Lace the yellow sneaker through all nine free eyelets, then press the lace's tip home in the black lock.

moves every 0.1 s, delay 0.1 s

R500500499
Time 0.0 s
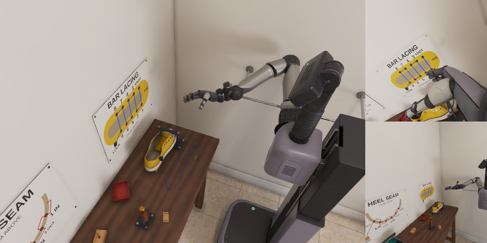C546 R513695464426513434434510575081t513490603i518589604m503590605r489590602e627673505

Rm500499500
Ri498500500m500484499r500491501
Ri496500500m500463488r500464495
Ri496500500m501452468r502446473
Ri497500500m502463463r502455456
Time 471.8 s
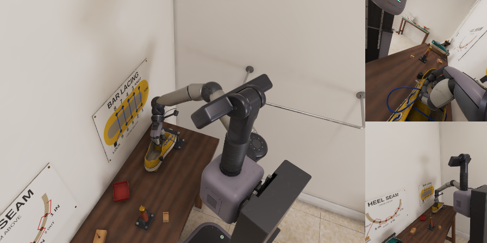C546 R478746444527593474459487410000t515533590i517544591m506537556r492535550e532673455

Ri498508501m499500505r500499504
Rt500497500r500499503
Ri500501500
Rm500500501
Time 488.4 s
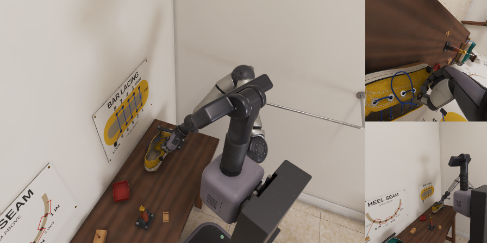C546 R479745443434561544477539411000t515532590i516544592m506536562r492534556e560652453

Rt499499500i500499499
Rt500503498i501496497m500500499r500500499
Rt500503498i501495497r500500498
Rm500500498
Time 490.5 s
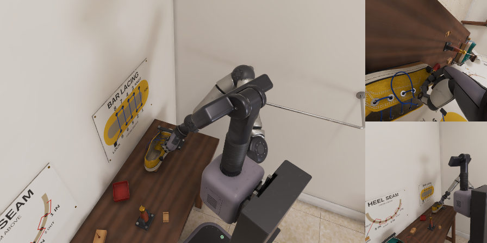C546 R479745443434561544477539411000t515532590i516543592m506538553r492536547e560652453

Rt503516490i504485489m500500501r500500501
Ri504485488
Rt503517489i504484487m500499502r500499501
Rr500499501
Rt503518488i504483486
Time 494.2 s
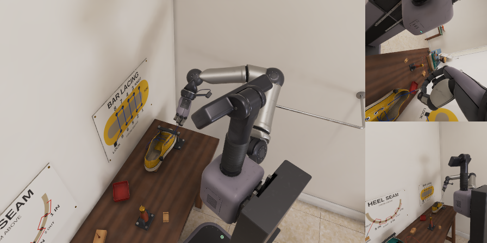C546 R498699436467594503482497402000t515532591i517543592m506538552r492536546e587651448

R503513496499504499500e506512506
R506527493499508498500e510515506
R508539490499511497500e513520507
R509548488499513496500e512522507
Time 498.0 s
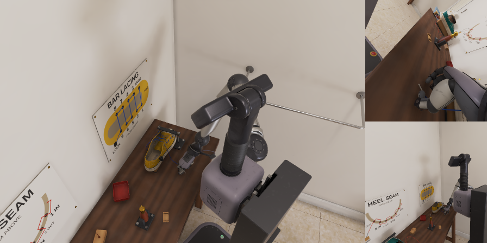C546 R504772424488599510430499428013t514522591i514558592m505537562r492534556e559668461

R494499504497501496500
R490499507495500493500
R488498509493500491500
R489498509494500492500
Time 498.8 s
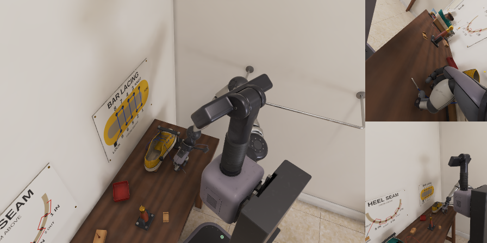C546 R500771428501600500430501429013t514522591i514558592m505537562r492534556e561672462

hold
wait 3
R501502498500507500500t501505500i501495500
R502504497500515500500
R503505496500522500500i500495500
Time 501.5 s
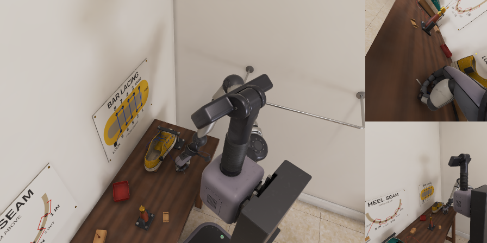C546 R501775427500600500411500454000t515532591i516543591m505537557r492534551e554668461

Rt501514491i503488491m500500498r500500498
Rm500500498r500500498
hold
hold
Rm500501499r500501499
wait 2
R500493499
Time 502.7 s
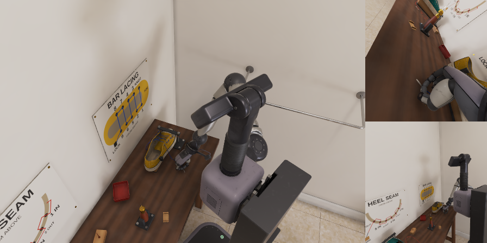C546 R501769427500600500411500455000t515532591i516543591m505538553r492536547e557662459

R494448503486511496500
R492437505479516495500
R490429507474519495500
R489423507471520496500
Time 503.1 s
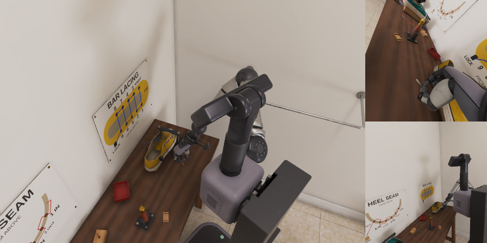C546 R499750428503598482405497468000t515532591i516543591m505538553r492536547e573656455

R489422507469519497500
R490422507467518498500
R490423507466516500500
R490423507466515501500
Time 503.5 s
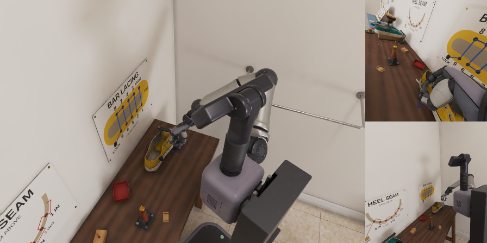C546 R496723429498585447401493493000t515532591i516543591m505538553r492536547e587656452

R490423507466513502500
R491423507466511502500
R491424507467510502500
R491424507469509502500
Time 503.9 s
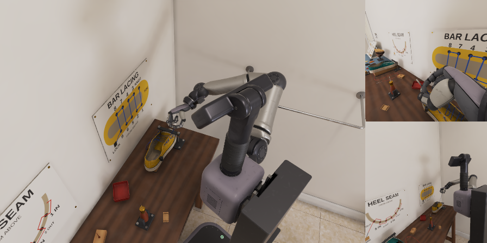C546 R492695431486557419401492511000t515532591i516543591m505538553r492536547e592658450

R491424506471508502500e505507501
R491425505474506502500e503512505
R493429505476504502500e500510505
R495438504481503502500e498504503
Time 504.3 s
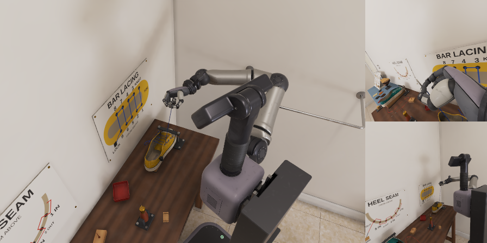C546 R489668433478526406403495522000t515532591i516543591m505538553r492536547e593660451

R497448502485502502500e498502502
R499463500490501501500e499501501
R500475500493501501500
hold
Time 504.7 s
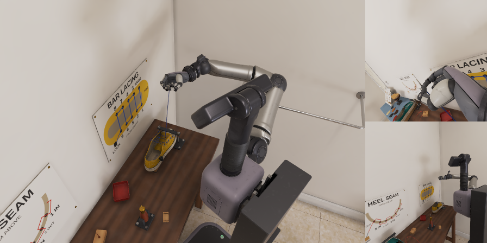C546 R488650434475509404403498525000t515532591i516543591m505538553r492536547e592660451

R499494499
hold
hold
hold
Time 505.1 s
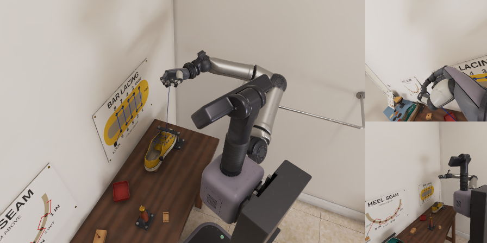C546 R488648434475507403403498525000t515532591i516543591m505538553r492536547e592660451

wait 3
R499501498
hold
R499500499
hold
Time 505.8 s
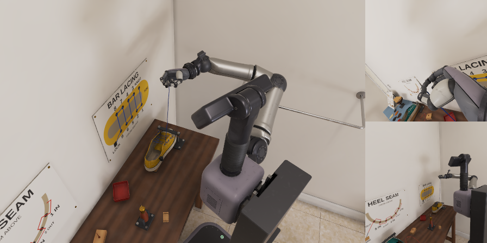C546 R488648434475507403403498525000t515532591i516543591m505538553r492536547e592660451

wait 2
R499498498
R499496498
R500494498
R500493498
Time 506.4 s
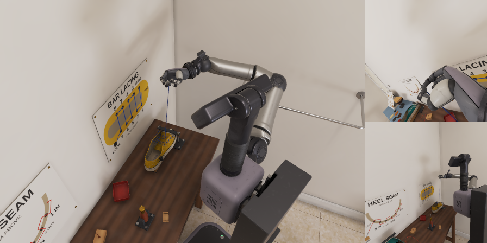C546 R488647434475507403403498525000t515532591i516543591m505538553r492536547e592660451

R500492498
R500492498
R500492498
R500492498
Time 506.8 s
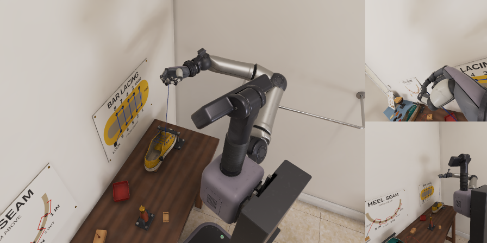C546 R488645434475507403403498525000t515532591i516543591m505538553r492536547e592659451

R500492498e499501501
R500491498e499502502
R500501499e501500500
hold
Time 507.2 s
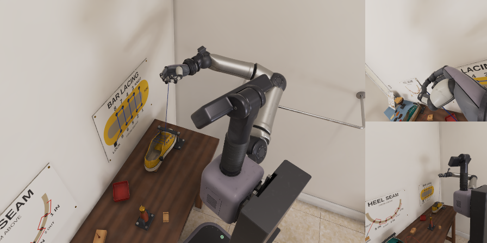C546 R488643434475507403403498525000t515532591i516543591m505538553r492536547e592659451

hold
hold
hold
hold
R500508498
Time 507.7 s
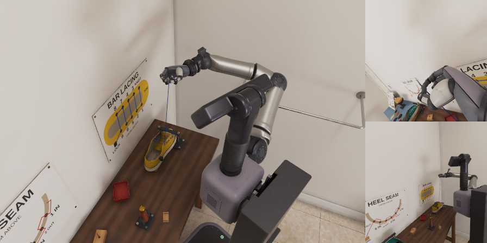C546 R488644434475507403403498525000t515532591i516543591m505538553r492536547e592659451

R500517498499500499500
R500531498496498494500
R500542498492496487500
R501547497487494478500
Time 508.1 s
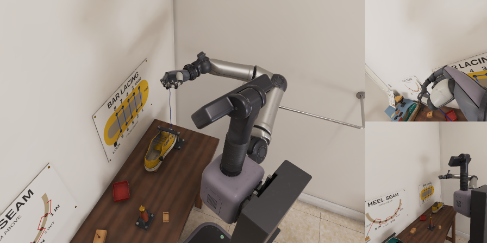C546 R489653433477504403403505523000t515532591i516543591m505538553r492536547e593661452

R502546495484494472500
R502544495483494469500
R502543494483495467500
R502543494483496467500
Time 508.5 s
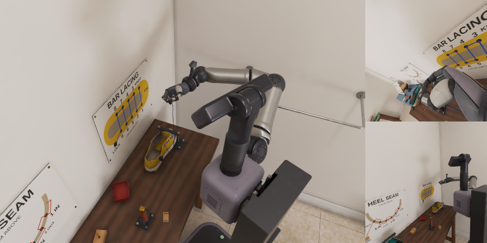C546 R490669432483491402410542511000t515532591i516543591m505538553r492536547e591660452

R503542494483498466500
R503541494484500466500
R503540494485502465500
R502540494485503465500
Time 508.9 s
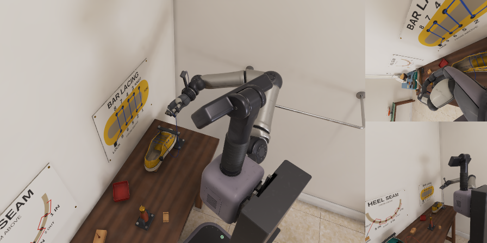C546 R491683430478478405435576498000t515532591i516543591m505538553r492536547e587657452

R502539494485505466500
R501538494485507466500
R501536494485508467500
R501535494483510468500
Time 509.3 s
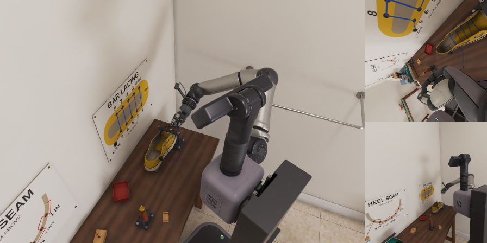C546 R491696429461473412470594485000t515532591i516543591m505538553r492536547e581653452

R501533494482511469500
R501532494480513471500
R501530493478513473500
R501529493476514475500
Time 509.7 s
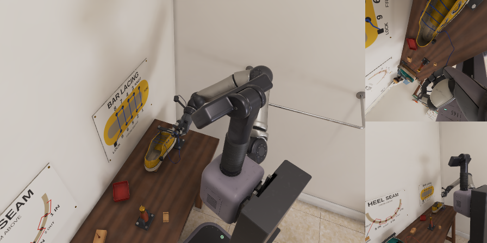C546 R491708427439471426500593464000t515532591i516543591m505538553r492536547e576652452

R501527493475515477500
R500525493473516479500
R500523493472516481500
R499521493471517483500
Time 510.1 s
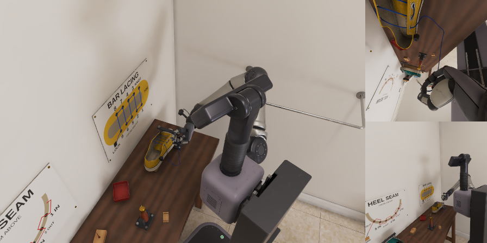C546 R490717426419470449513574434000t515532591i516543591m505538553r492536547e574656455

R498520494471517484500
R496518494470518486500e507528511
R494517495470518486500e508530510
R492516496470519486500e508530509
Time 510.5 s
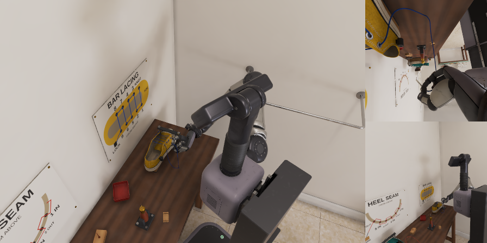C546 R489724425406472479507543410000t515532591i516543591m505538553r492536547e575666459

R490516497471519486500e505527508
R487516497473519485500
R483517498474518485500
R480516500478516485500
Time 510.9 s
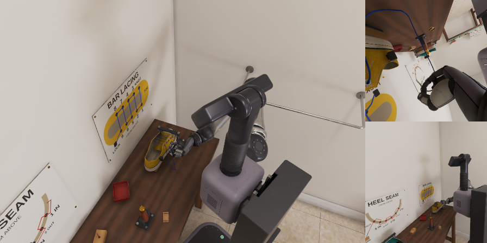C546 R484730426401488509490511401000t515532591i516543591m505538553r492536547e576675462

R479515502483514487500
R482516503489509491500
R486518503494505495500
R490518502
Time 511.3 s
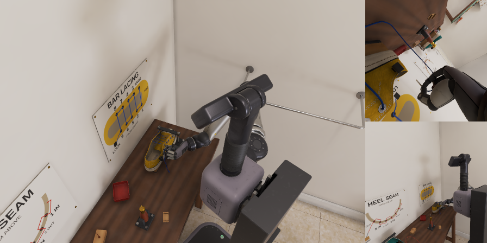C546 R478737427403502522478496403000t515532591i516543591m505538553r492536547e571680464

R493515501
R496510500
hold
hold
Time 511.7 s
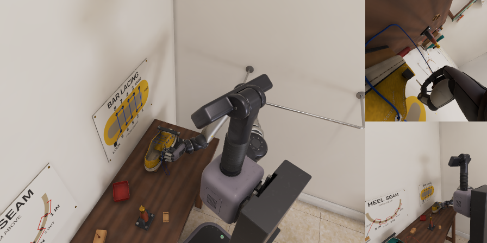C546 R476741428403503523477496403000t515532591i516543591m505538553r492536547e567683464

hold
hold
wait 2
R499500499501500499500t503520485i504482485
R499502500503500498500t504523482i505480482
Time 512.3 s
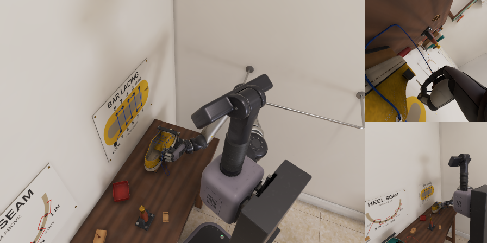C546 R476741428403503523477496403000t515532591i516543591m505538553r492536547e567682464

R499504500504500497500
R499506500505500496500t504524481i505479481
R499506500504500496500
R499506500503500498500
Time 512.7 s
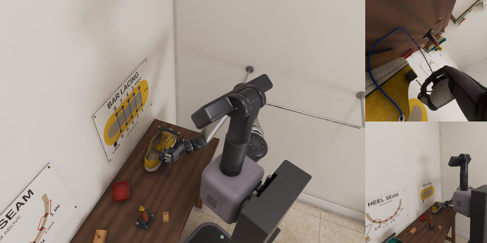C546 R476743428403506523477502403000t515532591i516543592m505538553r492536547e567682464

R499506499502500499500
R499506499
R500499499
R499499500
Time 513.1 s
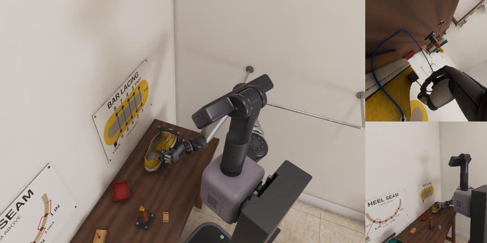C546 R476744428403506523477504403000t516533591i516543592m505538553r492536547e566682464

hold
hold
hold
hold
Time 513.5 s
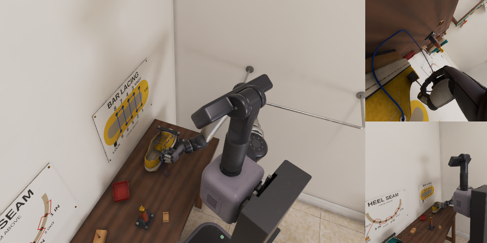C546 R476743428403506523477504403000t516533591i516543592m505538553r492536547e566682464

R500498499
R500496499
R500496499500500501500
R500496499
hold
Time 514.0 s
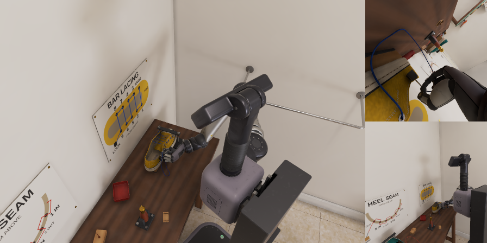C546 R476743428403506523477504403000t516533591i516543592m505538553r492536547e567681464

hold
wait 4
R500500499500500498500
R500500499499500495500
R499501499499501492500
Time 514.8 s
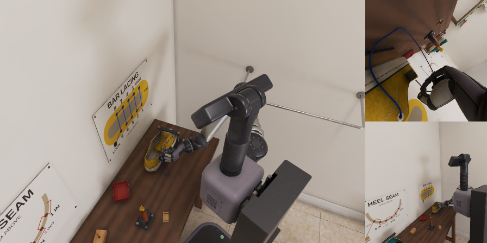C546 R476742428403507523477504403000t516533591i516543592m505538553r492536547e567680464

R499502499499500490500
R499503498499500492500
R499504499t504525480i506478479r500501500
R500505499500500498500
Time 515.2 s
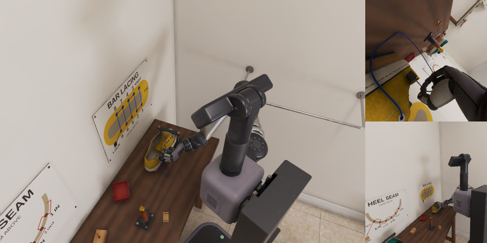C546 R476743428404517523477504403000t516533591i516543592m505538553r492536547e567678464

R500505499
R500504499
hold
hold
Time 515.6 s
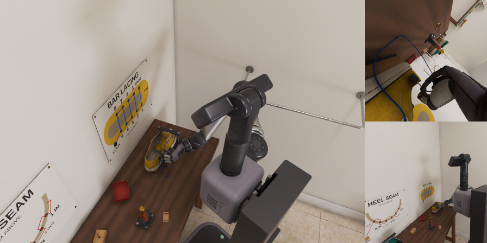C546 R476745428404518523477505403000t516533591i516542592m505538553r492537547e566679464

hold
hold
R499501499
R499502499
R499502499
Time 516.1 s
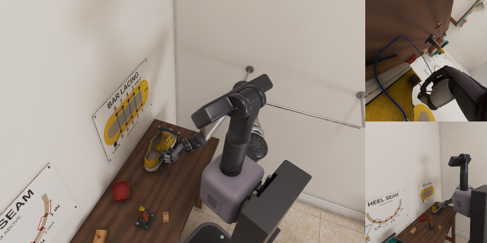C546 R476746428404518523477505403000t516533591i516542592m505538553r492537547e566679464

R500503499
R499503499
R499504499
R499504499
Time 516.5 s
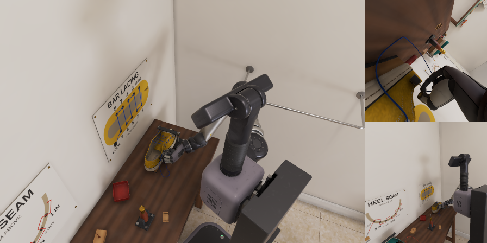C546 R476746428404517523477505403000t516533591i516543592m505538553r492537547e566679464

R499505500
R499505500
R499505500
R499505500
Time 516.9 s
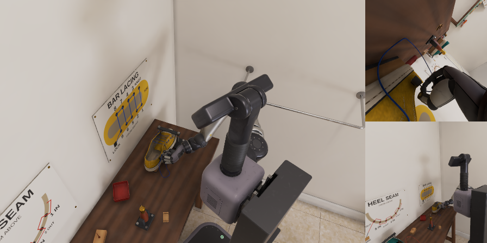C546 R476747428404517523477505403000t515533591i516543592m505538553r492537547e565680464

R499506500
hold
R499500500
hold
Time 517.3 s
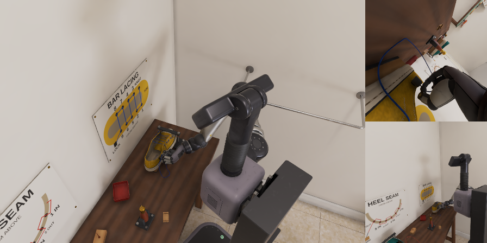C546 R476747428404517523478505403000t515533591i516543592m505538553r492537547e565680464

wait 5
R499499500
hold
hold
hold
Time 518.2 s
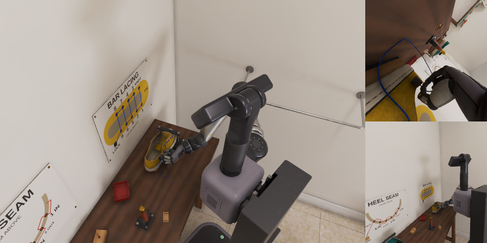C546 R476747428404518523477505403000t516533592i516543592m505538553r492537547e566680464

hold
hold
R499499499
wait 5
R499501500
R499503500
hold
Rt502520486i504482485
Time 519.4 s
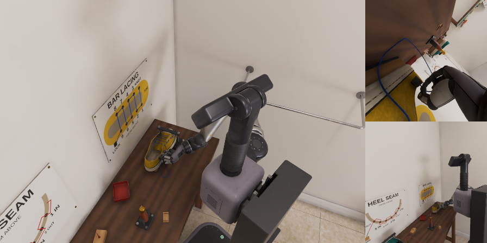C546 R476747428404517523477505403000t515533592i516543592m505538553r492537547e565680464

Rt501507496i502493496
Rt500499500i500501500
Rt500498500i500502501
Rt501496500i500504500
R499501499t500495500i499505500
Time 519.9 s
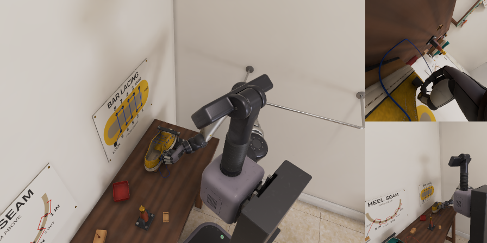C546 R476748428404518523477505403000t515531591i516544593m505538553r492537547e565680464

Rt499489499i498514499m500499504r500498504
Rt499490499i498514499m500500505r500497505
Ri499510499m500500505r500498505
Rt499497500m500500505r500499505
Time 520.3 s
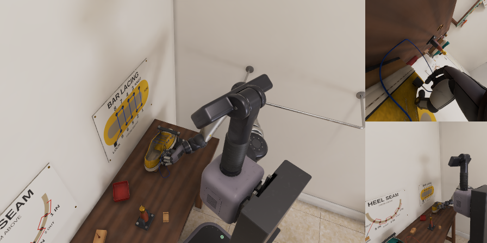C546 R476748428404518523477505403014t515521590i514558592m505537557r492534551e565681464

Rm500499504
Rm500499504r500500503
hold
Rm500500501
hold
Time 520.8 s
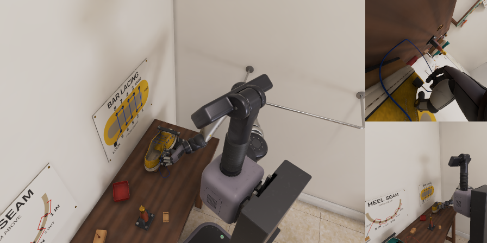C546 R476748428404518523477505403015t514520591i514559591m505536562r492534555e565681464

hold
R500499499t499496500i499504500
R504499498
R510497497t500496500
R518494495
R525490494
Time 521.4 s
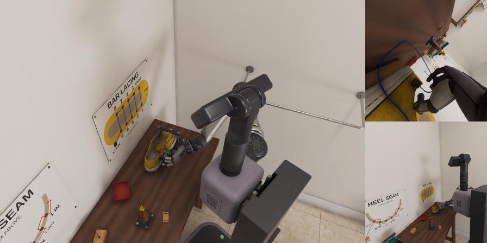C546 R479747428404518523477505403021t514516591i513563591m505536562r492534555e568680464

R528484492
R528478492
R524476493
R519478494
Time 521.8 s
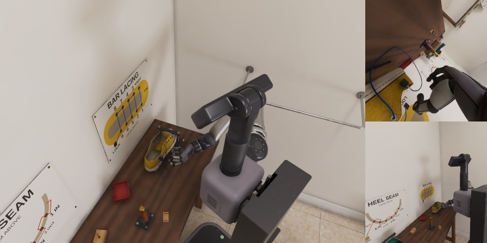C546 R489741425404518523477505403021t514516591i513563591m505536562r492534555e581676461

R513484495
R508489496
hold
hold
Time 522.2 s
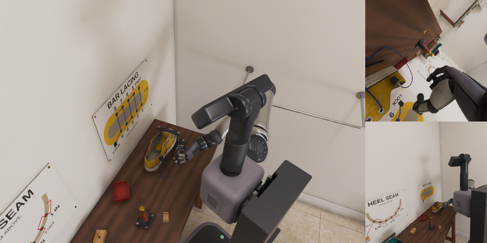C546 R492736424404518523477505403021t514516591i513563591m505536562r492534555e587673458

hold
hold
hold
hold
